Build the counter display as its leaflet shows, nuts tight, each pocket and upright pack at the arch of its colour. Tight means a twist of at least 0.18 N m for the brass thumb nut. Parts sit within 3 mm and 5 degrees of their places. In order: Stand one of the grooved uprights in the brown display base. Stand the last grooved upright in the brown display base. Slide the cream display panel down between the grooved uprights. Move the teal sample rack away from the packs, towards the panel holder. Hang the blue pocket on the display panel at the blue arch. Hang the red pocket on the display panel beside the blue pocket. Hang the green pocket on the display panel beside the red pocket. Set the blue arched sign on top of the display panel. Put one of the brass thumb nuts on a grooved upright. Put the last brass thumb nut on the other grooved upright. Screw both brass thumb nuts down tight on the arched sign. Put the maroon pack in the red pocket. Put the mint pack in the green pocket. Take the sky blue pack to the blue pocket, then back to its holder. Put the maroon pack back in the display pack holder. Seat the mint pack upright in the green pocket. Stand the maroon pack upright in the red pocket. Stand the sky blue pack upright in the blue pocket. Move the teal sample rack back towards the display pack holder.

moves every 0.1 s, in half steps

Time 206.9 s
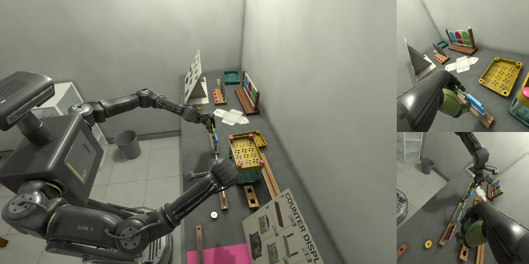C544 R506676356500600499490501600013t515527625i515567626m507543574r490540566l479539559e449645298 L507701456528596492461504408016t515476624i515432626m506457574r490460567l479461560e417652473

L504504498504536507500t500498500i500501499
L504504498504536507500
L504504498504536507500
L504504498504536507500
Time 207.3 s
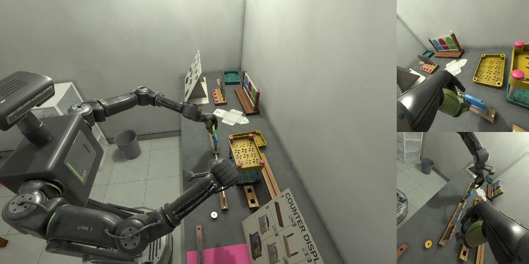C544 R506676356500600499490501600013t515527625i515567626m507543574r490540566l479539559e449645298 L509702455520597488437503423014t515474624i516433625m506456574r490460567l478461560e415650476

L506504497504536507500
L506504497506536506500
L504504498506536506500
L504504498506536508500
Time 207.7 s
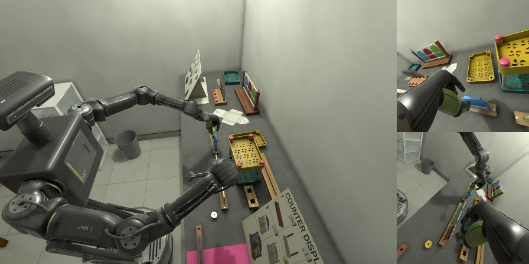C544 R506676356500600499490501600013t515527625i515567626m507543574r490540566l479539559e449645298 L510704455511599488418502443014t515474624i516433625m506456574r490460567l478461560e413650478

L506504497506536508500
L504504496504536507500e507492496
L504504496504536507500
L504504498504536507500
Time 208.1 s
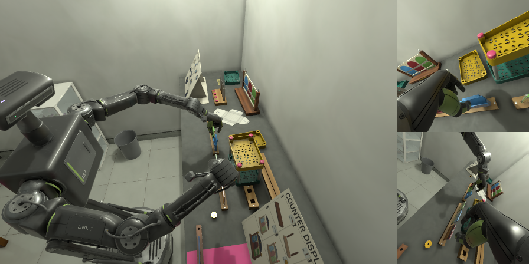C544 R506676356500600499490501600013t515527625i515567626m507543574r490540566l479539559e449645298 L511706455502599490406498467014t515474624i516433625m506456574r490460567l478461560e414648477

L504504496504536507500
L504504496504534507500
L503502494504528504500
L500500497503520503500
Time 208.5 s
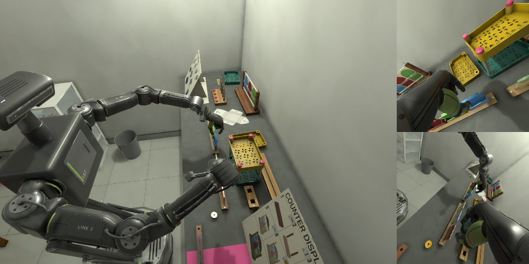C544 R506676356500600499490501600013t515527625i515567626m507543574r490540566l479539559e449645298 L512707455495600493401495489014t515474624i516433625m506456574r490460567l478461560e416649475

L499498499501510501500
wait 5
L497498497
hold
hold
L497498497
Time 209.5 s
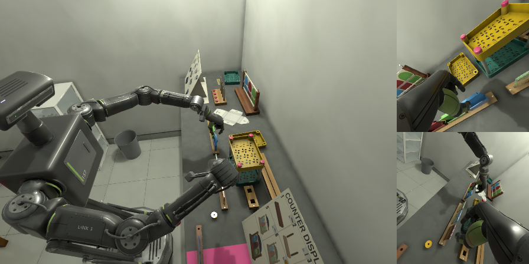C544 R506676356500600499490501600013t515527625i515567626m507543574r490540566l479539559e449645298 L512707455495600493401494492014t515474624i516433625m506456574r490460567l478461560e416649475

L497504497
L497514497500500503500
L499524499
L499530499
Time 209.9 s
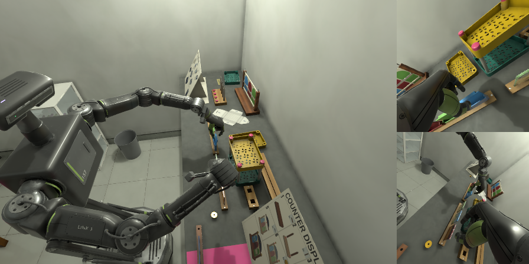C544 R506676356500600499490501600013t515527625i515567626m507543574r490540566l479539559e449645298 L512711455493600493401493492014t515474624i516433625m506456574r490460567l478461560e417650474

L499528499500498500500
L497522500
L497514497
L497508497
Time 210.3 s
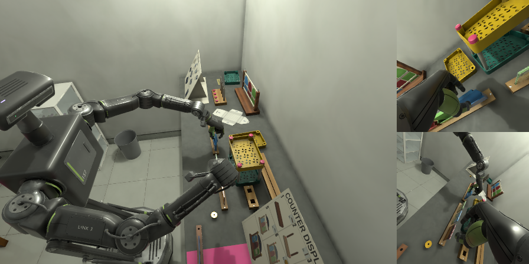C544 R506676356500600499490501600013t515527625i515567626m507543574r490540566l479539559e449645298 L512716455493600493401493491014t515474624i516433625m506456574r490460567l478461560e417653473

hold
hold
Lt500495500i500503500
hold
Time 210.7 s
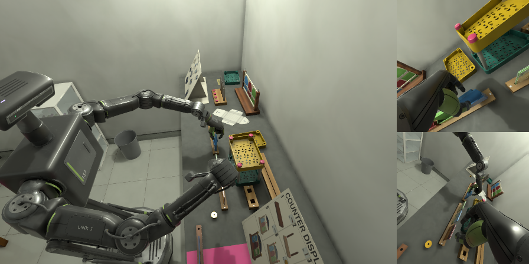C544 R506676356500600499490501600013t515527625i515567626m507543574r490540566l479539559e449645298 L512717455493600493401493491011t515472624i516434625m506456574r490460567l478461560e417653473

Lt500495500
Lt500496500i500503500
Lt500496500i500503500
Lt500496500i500503500
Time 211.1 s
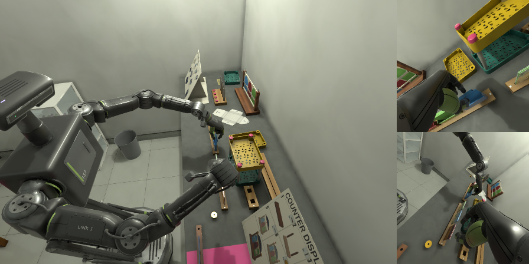C544 R506676356500600499490501600013t515527625i515567626m507543574r490540566l479539559e449645298 L512717455493600493401493491004t516467624i516438625m506456574r490460567l478461560e417653473

Lt500496500i500504500
Lt499496500
Lt499496500i500504500
Lt499495500i500504500
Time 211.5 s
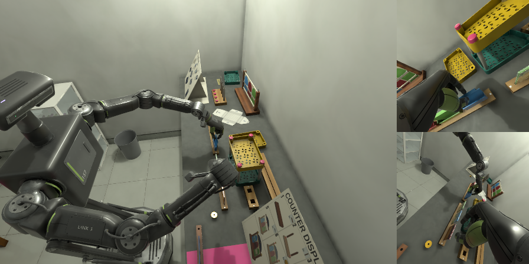C544 R506676356500600499490501600013t515527625i515567626m507543574r490540566l479539559e449645298 L512717455493600493401493491000t515463625i516441625m506456574r490460567l478461560e417653473

Lt500499500i500501500
Lt501495498i501504498m500500499r500500499l501500499
Lt501491497i501508497m500500497r500500497l501500497
Lt502489495i502510496
Lt501489496m500500497r500500497l501500497
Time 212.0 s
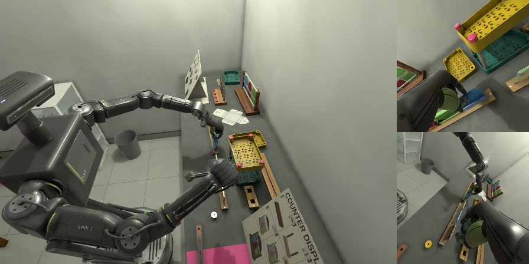C544 R506676356500600499490501600013t515527625i515567626m507543574r490540566l479539559e449645298 L512717455493600493401493491000t515461624i516442625m506456572r490460564l479461557e417653473

Li502510497m500500497r500500497l501500497
Lm500500497r500500497
Lm500500497r500500497l500500498
Lm500500497r500500497l500500498
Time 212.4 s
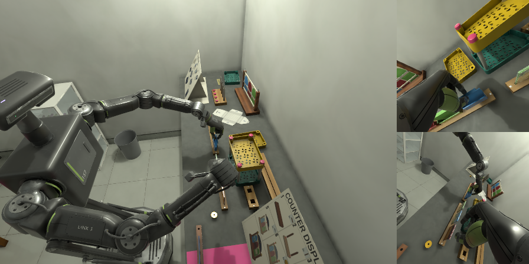C544 R506676356500600499490501600013t515527625i515567626m507543574r490540566l479539559e449645298 L512717455493600493401493491000t515461624i517442625m506456568r490460561l479461555e417653473

hold
L499492499m500500497r500499497l500499498
L497488497
L494490494504500496500m500500497
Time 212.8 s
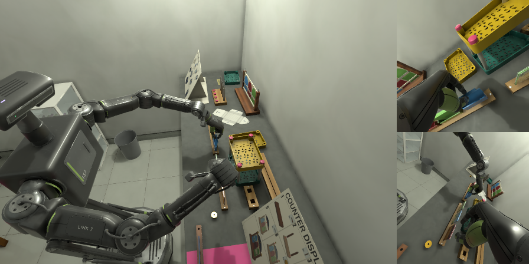C544 R506676356500600499490501600013t515527625i515567626m507543574r490540566l479539559e449645298 L512716455494600493401493491000t515461624i517442625m507456565r490460558l479460552e417653473

L493494493507500493500m500500497r500499499l500499499e496492507
L491498492510500493500
L491498492510500493500
L493498493506502494500m500499499r499499499l500499499
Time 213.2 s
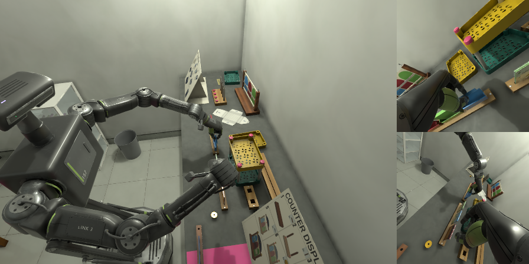C544 R506676356500600499490501600013t515527625i515567626m507543574r490540566l479539559e449646298 L511716453499600500400499491000t515461624i517442625m507456563r490459557l478459552e416652475

hold
hold
Lr500498499
hold
L499498501493500502500
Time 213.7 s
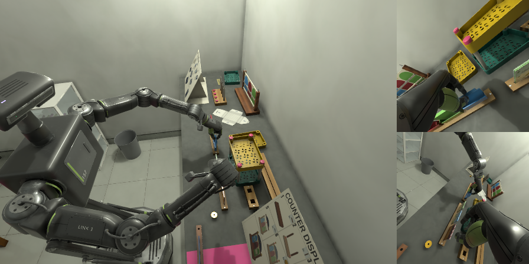C544 R506676356500600499490501600013t515527625i515567626m507543574r490540566l479539559e449646298 L511716453500600499400500492000t515461624i517442625m507455562r490457556l478458551e415652475

L497500506487500502500
L499502507489502500500
L499504504
L499504499497500500500
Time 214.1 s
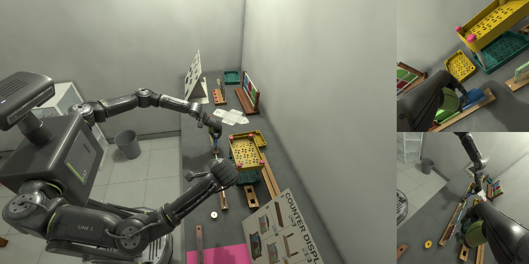C544 R506676356500600499490501600013t515527625i515567626m507543574r490540566l479539559e449646298 L511717455499600493400498492000t515461624i517442625m507455562r490457556l478458551e414653476

L497504497
L497506497
hold
hold
hold
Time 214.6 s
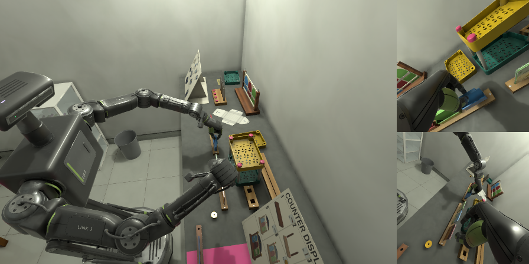C544 R506676356500600499490501600013t515527625i515567626m507543574r490540566l479539559e449646298 L511717455499600492400499492000t515461624i517442625m507455562r490457556l478458551e415653475

Lt501495498i501505498
Lt499500500i500501500
Lt500502500i500498500
Lt500504500i499496500
Lt500511500i499491500m500500502r500501502l500501501
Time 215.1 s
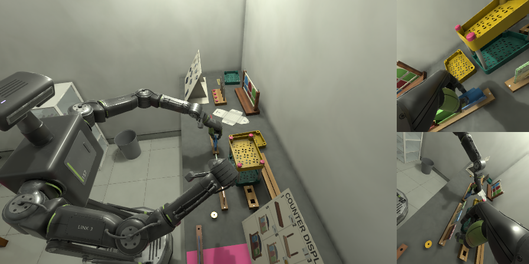C544 R506676356500600499490501600013t515527625i515567626m507543574r490540566l479539559e449646298 L511718455499600492400498492001t515464624i516440625m507455562r490457556l478458551e415653475

Lt500511500i499491500m500501507r500504503l501503503
Lt500508500i499495500m500501505r500501505l500501504
Lm500501507r500501504l500501503
L497494497m500500505r500500507l500500506
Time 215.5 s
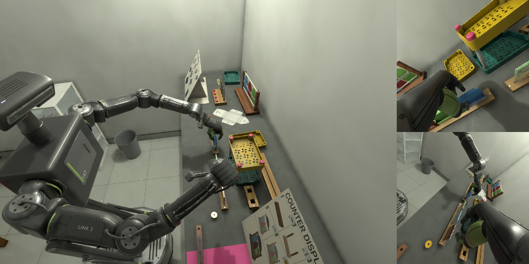C544 R506676356500600499490501600013t515527625i515567626m507543574r490540566l479539559e449646298 L511718455499600492400498492014t515474624i515432625m507456568r490459560l478460554e415653475

L499488499m500500505r500501505
L499476499m500501503r500500504
L497460497m499500502r500500502
L496452499
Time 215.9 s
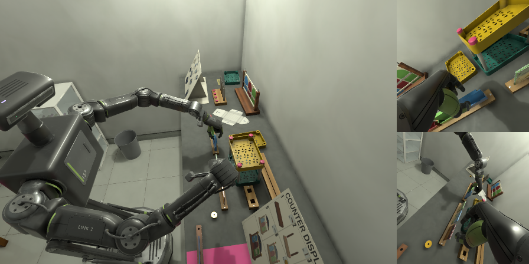C544 R506676356500600499490501600013t515527625i515567626m507543574r490540566l479539559e449646298 L511714455499600492400498492014t515474624i515433625m507457573r490460565l478460559e414652476

L496458499
L497472497m500500501
hold
L499494499
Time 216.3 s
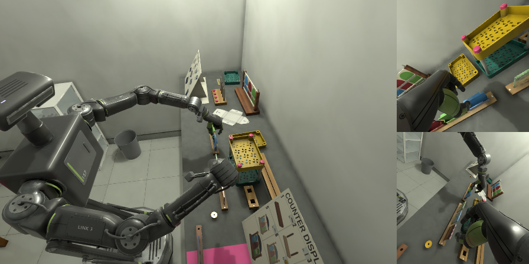C544 R506676356500600499490501600013t515527625i515567626m507543574r490540566l479539559e449646298 L511708455499600492400498492014t515474624i515433625m506457574r490460566l478460559e414649477

hold
hold
L494498497500494497500t500513500i500487500
L494498497498488496500t500525500i500475500
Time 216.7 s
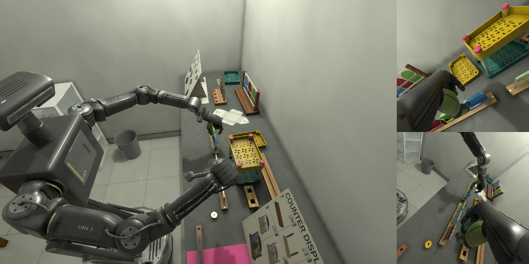C544 R506676356500600499490501600013t515527625i515567626m507543574r490540566l479539559e449646298 L511708455500600492401499489023t515479624i515426626m506457574r490460566l478460559e413649478

L491498497497480497500t501527501i500471500
L490498496496472496500t500520500i500480499
L489498495496468493500t500511500i500491500
L487498496496466493500i500497500e493500504
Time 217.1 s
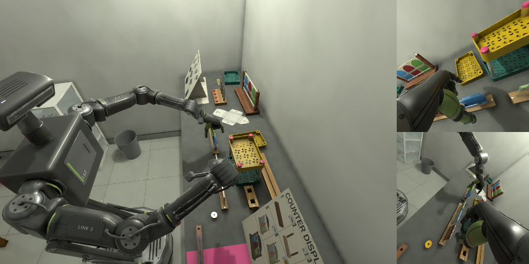C544 R506676356500600499490501600013t515527625i515567626m507543574r490540566l479539559e449646298 L509708454506599489405502468061t515505625i515401625m506457574r490460566l478460559e412650479

L487496496496464493500
L486496495496464493500
L486498495493462493500
L486498495493462493500
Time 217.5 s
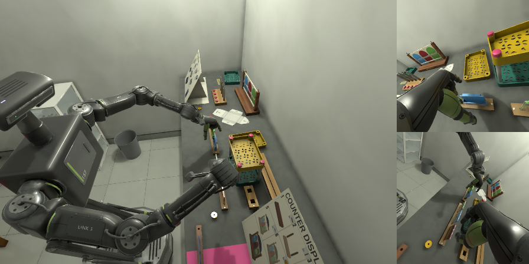C544 R506676356500600499490501600013t515527625i515567626m507543574r490540566l479539559e449645298 L507708454515598488418505443062t515506625i515401626m506457574r490460566l478460559e411651480

L487498493496464493500
L489498495496466493500
L489502495494464494500
L490502496494464494500
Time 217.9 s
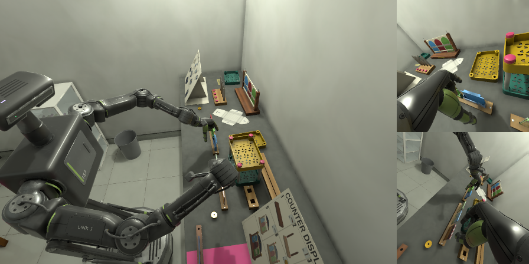C544 R506676356500600499490501600013t515527625i515567626m507543574r490540566l479539559e449645298 L505708453523597489436506423062t515506625i515401626m506457574r490460566l478460559e411654478

L491504495496464493500e517508483
L493506496496464493500e519508480
L494508497496464493500e518512478
L494508494493464493500
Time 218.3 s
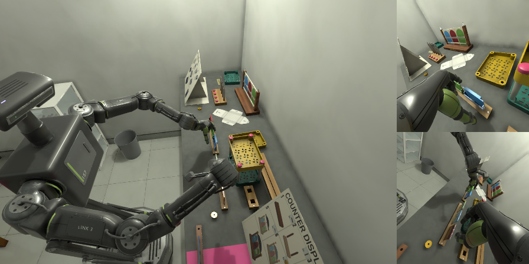C544 R506676356500600499490501600013t515527625i515567626m507543574r490540566l479539559e449646298 L504710452531595493463505407062t515506625i515401626m506457574r490460566l478460559e415657473

L493508496493464493500
L493506496496464493500
L494508497496464493500
L494508497494464494500
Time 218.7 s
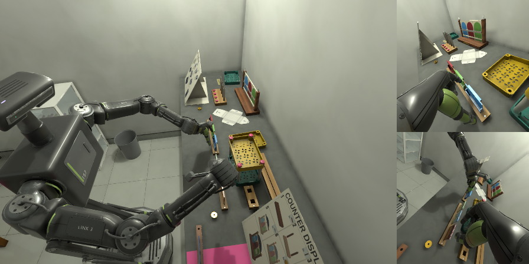C544 R506676356500600499490501600013t515527625i515567626m507543574r490540566l479539559e449646298 L503712452537593498487503401062t515506625i515401626m506457574r490460566l478460559e418660470

L494506494494466494500
L494506494497470494500
L494504497498478496500
L496500499497486497500
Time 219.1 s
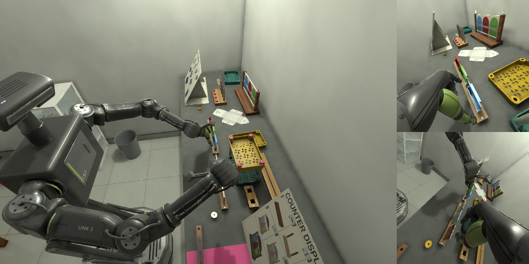C544 R506676356500600499490501600013t515527625i515567626m507543574r490540566l479539559e449646298 L503714452540591503507500400062t515506625i515401626m506457574r490460566l478460559e421662465

L497498500499492499500
hold
L499498499
hold
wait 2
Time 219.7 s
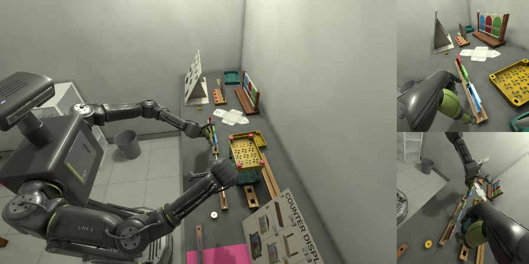C544 R506676356500600499490501600013t515527625i515567626m507543574r490540566l479539559e449646298 L503714452540591503509500400062t515506625i515401626m506457574r490460566l478460559e421663464

L504510501e507496493
L510522501500502500500
L516530501
L516532501
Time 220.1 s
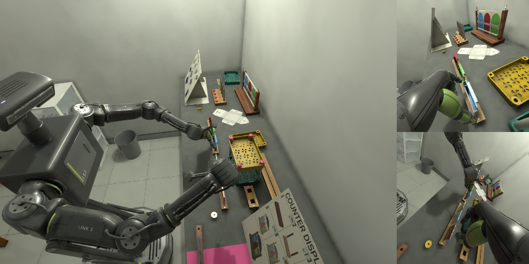C544 R506676356500600499490501600013t515527625i515567626m507543574r490540566l479539559e449646298 L506719452540592503508500400062t515506625i515401626m506457574r490460566l478460559e422663462

L511526500
L506518500
L504516498
L506514500
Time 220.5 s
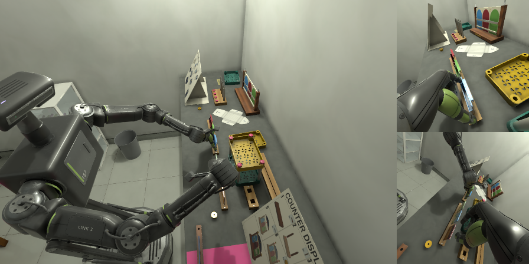C544 R506676356500600499490501600013t515527625i515567626m507543574r490540566l479539559e449646298 L508724452540591503508500400062t515506625i515401626m506457574r490460566l478460559e423666459

L503508500
L500504500t500495500i500505500
L499500501t500489500i500511500
L499498504i500511500
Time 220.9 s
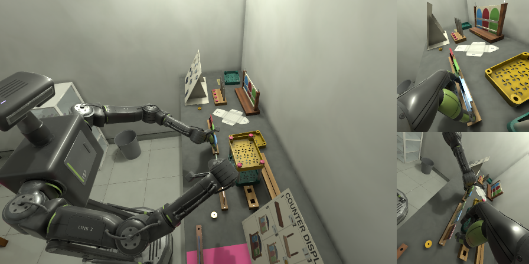C544 R506676356500600499490501600013t515527625i515567626m507543574r490540566l479539559e449646298 L508726453540591503508500400053t515499625i515406625m506457574r490460566l478460559e423666458

L499496504t500491500i500497500
L497496503t500498501i500502501m500500499r500500499
Lt500494501i500508501m500500497r500500497l501500498
Lt500496501i501511501
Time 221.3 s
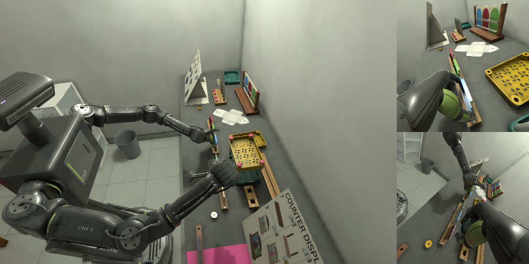C544 R506676356500600499490501600013t515527625i515567626m507543574r490540566l479539559e449646298 L508725453540591503508500400053t515500625i515406626m506457573r490460564l479460558e423666458

Lt500493501m500500497r500500497l501499497
Lm500500497r500500497
Lt500491501i500507501m500500497r500500497l500500498
Lm500500497r500500497l500500498
Lm500500497r500500497l500500498
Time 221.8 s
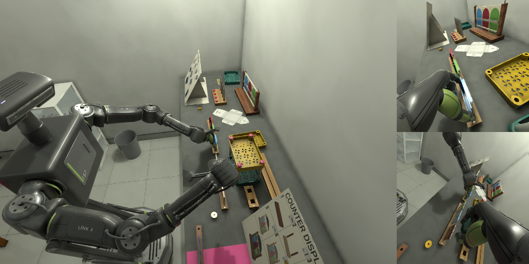C544 R506676356500600499490501600013t515527625i515567626m507543574r490540566l479539559e449646298 L508726453540591503508500400053t515500625i515407626m506457568r490460560l479460555e423666458

L497492500
L497486500t501492500m500500497r500499497l500499498
L497478500
L497470500m500500497l500499498
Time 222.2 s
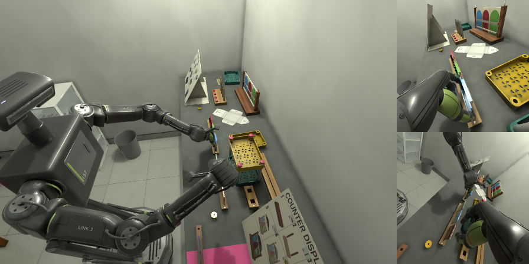C544 R506676356500600499490501600013t515527625i515567626m507543574r490540566l479539559e449646298 L508722453540591503508500400053t515499625i515407626m506456565r490459557l478459552e423665459

L494460500
L490450499m500499498r499499499l500499499
L489436500e502470516
L489420506500500503500
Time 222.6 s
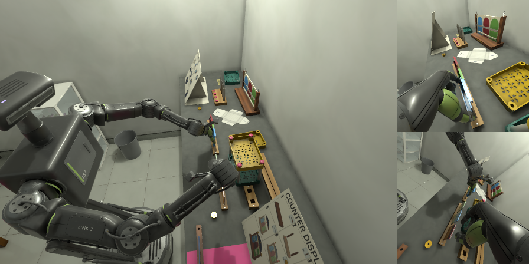C544 R506676356500600499490501600013t515527625i515567626m507543574r490540566l479539559e449645298 L507711454540591503508500400053t515499625i515407626m506456563r490458556l478458551e423661462

L489408512t500492501m500499500r500498499
L490402516499498501500
L489404529
L488412544499498501500e491456527
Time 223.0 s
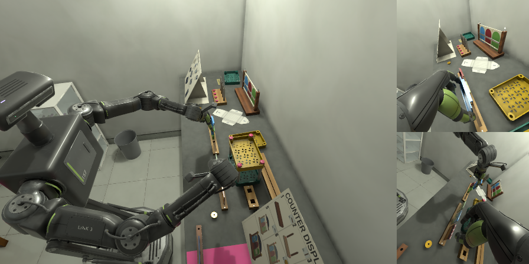C544 R506676356500600499490501600013t515527625i515567626m507543574r490540566l479539559e449645298 L505690459539592503509499400053t515499625i515407626m506455563r490457556l478458551e422653468

L485426560e481460534
L484436575499500501500e477466536
L481446581497500503500e473474535
L482454577e474476530
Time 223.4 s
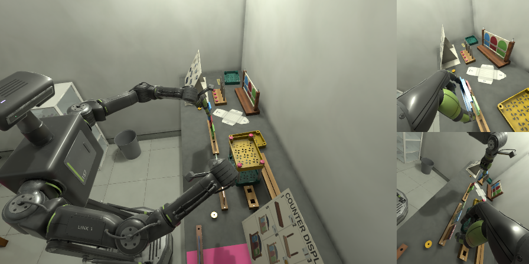C544 R506676356500600499490501600013t515527625i515567626m507543574r490540566l479539559e449645298 L502677475538593501510497401053t515499625i515407626m506455563r490457556l478458551e416645476

L486464558500498500500
L490476537500498500500
L495488514
hold
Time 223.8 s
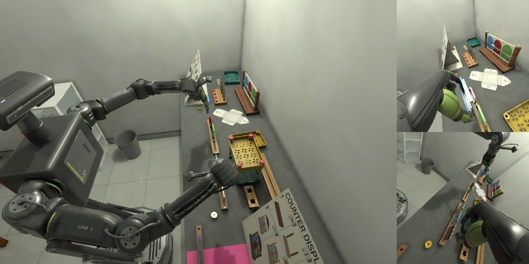C544 R506676356500600499490501600013t515527625i515567626m507543574r490540566l479539559e449645298 L500674483537593501510497401053t515499625i515407626m506455563r490457556l478458551e413642479

L497498497
L497496497
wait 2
L498496496
hold
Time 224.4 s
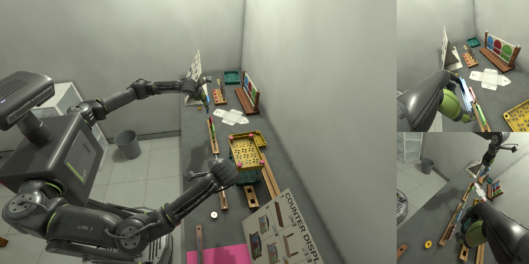C544 R506676356500600499490501600013t515527625i515567626m507543574r490540566l479539559e449645298 L500674483537593501510497401053t515499625i515407626m506455563r490457556l478458551e413642479

hold
hold
B502501500
B506506500
B513512500
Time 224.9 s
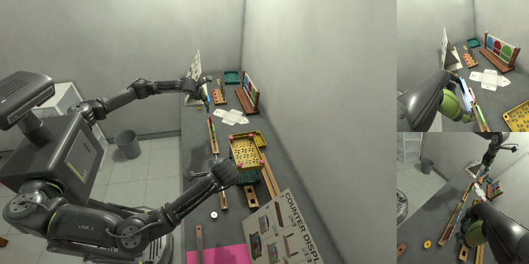C544 R507676357501600499490501600013t515527625i515567626m507543574r490540566l479539559e450645299 L501673483538593502510497401053t515499625i515407626m506455563r490457556l478458551e414642480

B521519500
B528525500
B534530500
B539534500
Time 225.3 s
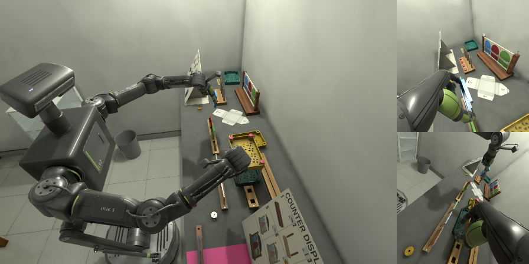C544 R520677371500600499490501600013t515527625i515567626m507543574r490540566l479539559e460645311 L514674497537593501510497401053t515499625i515407626m506455563r490457556l478458551e425642491

B543538500
B547541500
B548543499
B550545499
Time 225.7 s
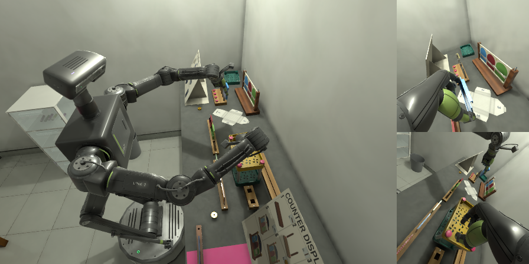C544 R539677390500600499490501600013t515527625i515567626m507543574r490540566l479539559e478645330 L533674517537593501510497401053t515499625i515407626m506455563r490457556l478458551e443642511

B551546500
B551545500
B548542500
B546541500
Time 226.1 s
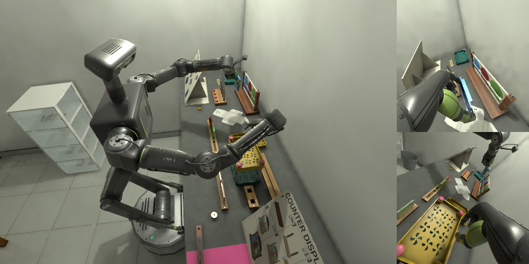C544 R559677413500600499490501600013t515527625i515567626m507543574r490540566l479539559e499645351 L553674539537593501510497401053t515499625i515407626m506455563r490457556l478458551e463642533

B542538500
B538533500
B533529500
B527524500
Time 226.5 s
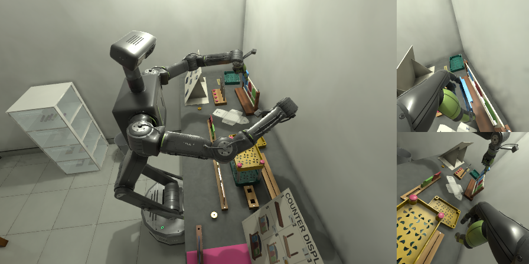C544 R574677428500600499490501600013t515527625i515567626m507543574r490540566l479539559e514646367 L568674554537593501510497401053t515499625i515407626m506455563r490457556l478458551e479642550

B520518500
B513512500
B507506500
hold
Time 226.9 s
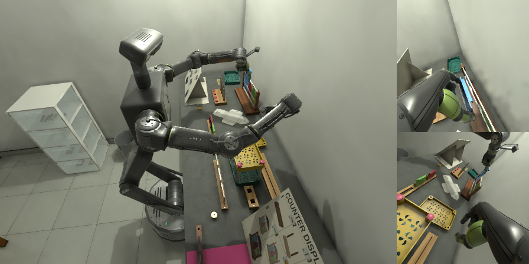C544 R578676433500600499490501600013t515527625i515567626m507543574r490540566l479539559e520646373 L572674559537593501510497401053t515499625i515407626m506455563r490457556l478458551e484642556

hold
hold
hold
hold
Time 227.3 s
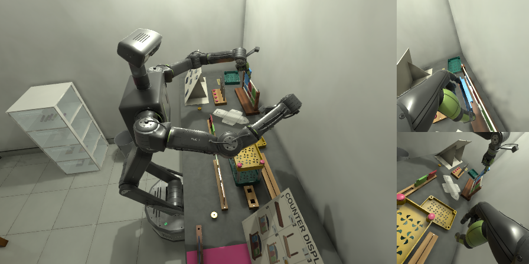C544 R578676432500600499490501600013t515527625i515567626m507543574r490540566l479539559e520645374 L572673559537593501510497401053t515499625i515407626m506455563r490457556l478458551e485642556

hold
hold
hold
hold
